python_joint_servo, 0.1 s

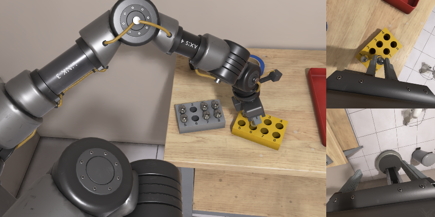R joints 140 -15 -112 79 -62 54 -172, 448 90 329, 0 0 -100, 0 -100 0, 110. L joints -63 140 23 71 -33 19 142, 660 543 91, 33 8 -94, 24 -97 0, 21. Torso joints 668. Camera 499 -39 882, -12 60 -79, 99 11 -6
right.servo_j([2.447, -0.257, -1.960, 1.381, -1.082, 0.943, -3.003])
right.gripper.move(0.110)
left.servo_j([-1.101, 2.438, 0.398, 1.241, -0.579, 0.331, 2.475])
left.gripper.move(0.021)
torso.move(0.668)

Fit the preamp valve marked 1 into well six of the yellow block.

left.servo_j([-1.126, 2.434, 0.404, 1.240, -0.565, 0.314, 2.478])
left.gripper.move(0.015)
